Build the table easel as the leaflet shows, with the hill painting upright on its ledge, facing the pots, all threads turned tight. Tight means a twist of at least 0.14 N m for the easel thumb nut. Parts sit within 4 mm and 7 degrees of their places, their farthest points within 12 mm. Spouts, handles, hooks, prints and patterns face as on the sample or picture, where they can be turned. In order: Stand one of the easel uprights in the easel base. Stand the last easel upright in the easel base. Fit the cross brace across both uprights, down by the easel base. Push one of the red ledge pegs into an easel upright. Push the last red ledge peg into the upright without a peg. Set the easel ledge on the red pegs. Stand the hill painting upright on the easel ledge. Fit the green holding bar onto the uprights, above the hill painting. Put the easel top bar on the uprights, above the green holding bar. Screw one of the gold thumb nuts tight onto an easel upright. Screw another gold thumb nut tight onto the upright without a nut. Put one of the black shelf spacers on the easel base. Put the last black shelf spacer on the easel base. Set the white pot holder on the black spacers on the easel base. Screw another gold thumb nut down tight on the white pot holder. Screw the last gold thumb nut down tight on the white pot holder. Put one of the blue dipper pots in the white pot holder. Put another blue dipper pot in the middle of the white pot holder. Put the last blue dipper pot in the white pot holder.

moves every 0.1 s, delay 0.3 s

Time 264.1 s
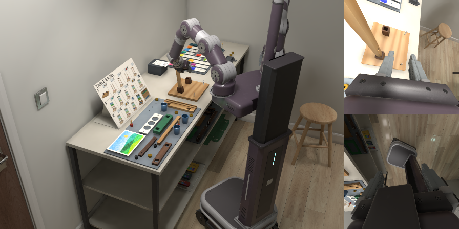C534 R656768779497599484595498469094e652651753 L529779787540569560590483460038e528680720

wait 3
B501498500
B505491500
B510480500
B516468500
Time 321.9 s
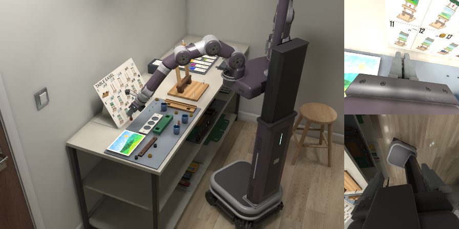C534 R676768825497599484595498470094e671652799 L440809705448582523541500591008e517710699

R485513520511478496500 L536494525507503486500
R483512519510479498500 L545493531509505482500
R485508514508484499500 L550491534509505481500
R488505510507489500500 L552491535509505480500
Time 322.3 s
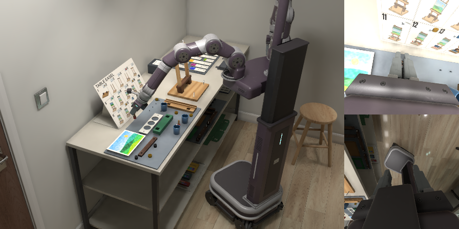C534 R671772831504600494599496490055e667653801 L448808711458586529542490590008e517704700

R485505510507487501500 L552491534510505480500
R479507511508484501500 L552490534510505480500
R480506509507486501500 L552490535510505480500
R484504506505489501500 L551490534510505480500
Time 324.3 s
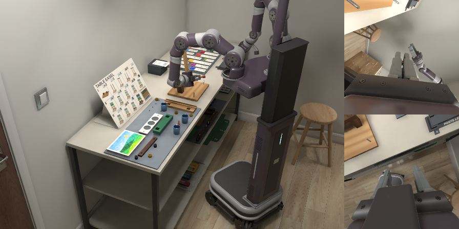C534 R615779832462589525557501582055e643659808 L550785781572519567483411542008e520705734

R474497477500487508500 L533489521507502486500
R479497478500488507500 L523492514505502490500
R485497482500491505500 L512496507
R488497484499493505500 L505499502501500498500
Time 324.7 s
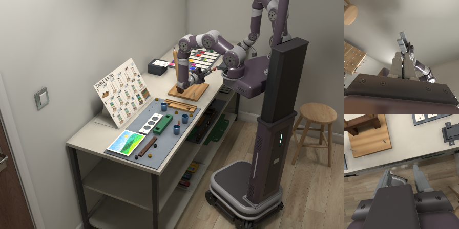C534 R605779823449584518540505591055e639661807 L570779795577488563461414532008e529717754

R483496477499490507500 L501499499
R477494467499486509500
R474492458498483510500
R476491454496482511500
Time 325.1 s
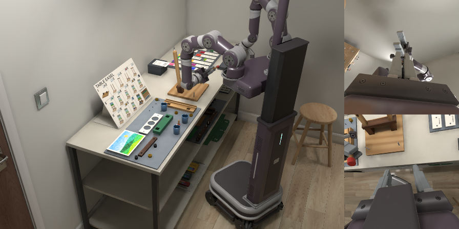C534 R598777815440580510527509596055e636662806 L573778796577483562457415530008e531719757

R481492461496485510500
R488494472497489507500
R495496485499494504500
R499498495
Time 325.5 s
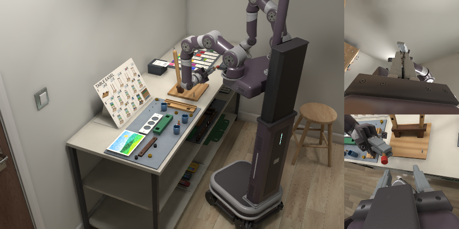C534 R588774798429570491503515599055e630664803 L573778796577483562457415530008e531719757

hold
hold
hold
hold
hold
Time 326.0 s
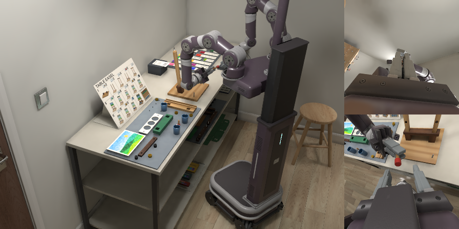C534 R586773794428568487497516599055e628665802 L573778796577483562457415530008e531719757

R502499499
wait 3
R495501497500500500479
R490502494
R489503493
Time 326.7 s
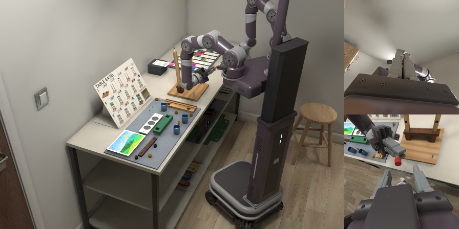C534 R586773794428568487497516599055e629665802 L573778796577483562457415530008e531719757

R490503495
R491503497
R493503499
R496501500
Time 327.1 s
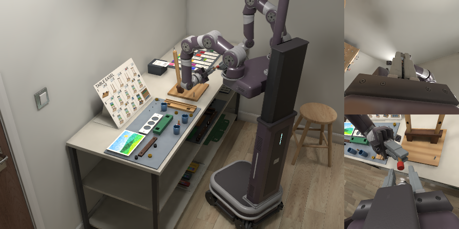C534 R582775792428568487497516599034e624666800 L572778796577483562457415530008e531719757

R499500499
hold
R502499499500500500466
hold
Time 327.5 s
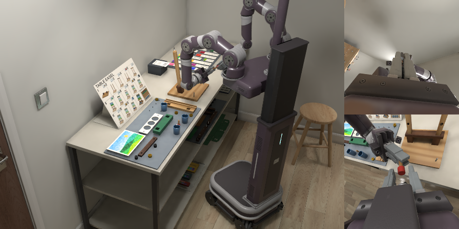C534 R579776792428568487497516599034e623667799 L572778796577483562457415530008e531719757

R501499500
hold
hold
hold
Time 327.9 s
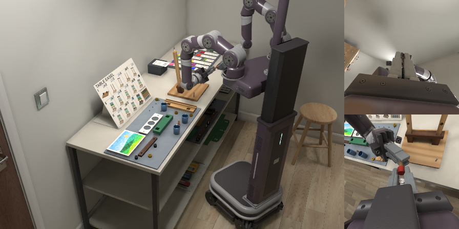C534 R579776792428568487497516599016e623667799 L572778796577483562457415530008e531719757

L501499499500500500522
hold
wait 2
L497501496
L489502490
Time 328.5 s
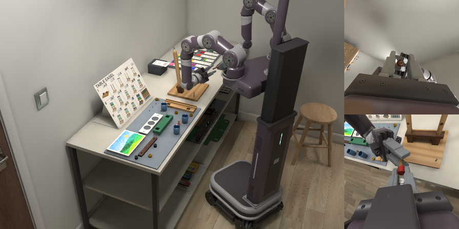C534 R579776792428568487497516599016e623667799 L572778796576483562457415530030e531719756

R505498500 L484503486
R511495500 L484503486
R516492501 L489502490
R517492501 L496500495
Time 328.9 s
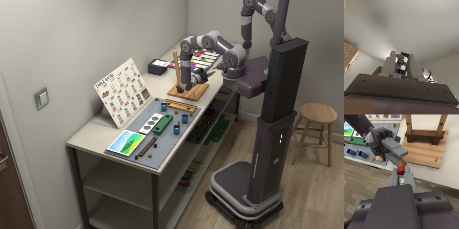C534 R579776792428568487497516599016e623667799 L569779794576483562457415530030e528721752

R513494501
hold
R502499500
hold
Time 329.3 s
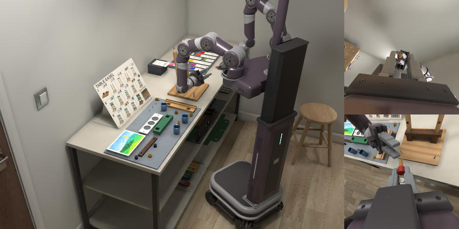C534 R585773792428568487497516599016e628664800 L565780790576483562457415530030e526721749

hold
L491502499504502509470
L481504499507504517500
L474505500509505522500
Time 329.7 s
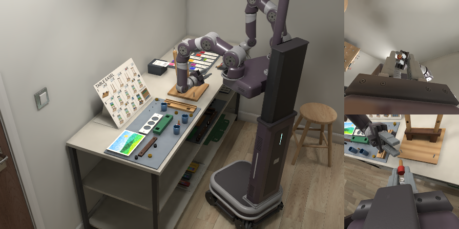C534 R586773793428568487497516599016e628664801 L565780790576483562457415530030e526721749

L471506500511505524500
L469507500511505525500
L469507500511505526500
L469506501511505526500
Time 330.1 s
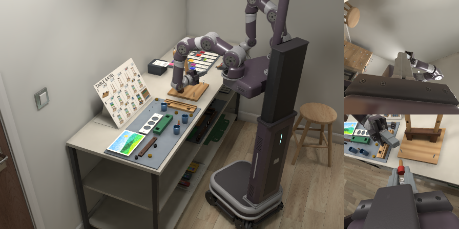C534 R586773793428568487497516599016e628664801 L556782790582497556481404522000e523717747

L469506501511505525500
L468507501511505525500
L468507501511505526500
L468506501511505526500
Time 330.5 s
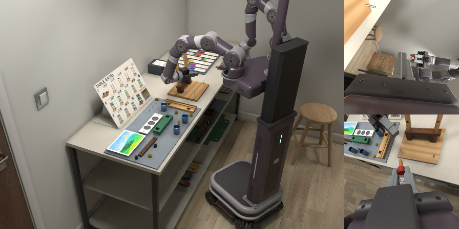C534 R586773793428568487497516599016e628664800 L542785790584519551519402505000e521712745

L468506501510506525500
L467506501510506526500
L466506502511505526500
L467506502511505525500
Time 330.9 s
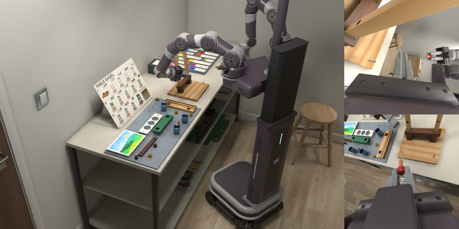C534 R586773793428568487497516599016e628664800 L527789791576541550554417487000e520709743

L467507503511505525500
L469510507511505525500
L473514512510505525500
L485522518508503520500
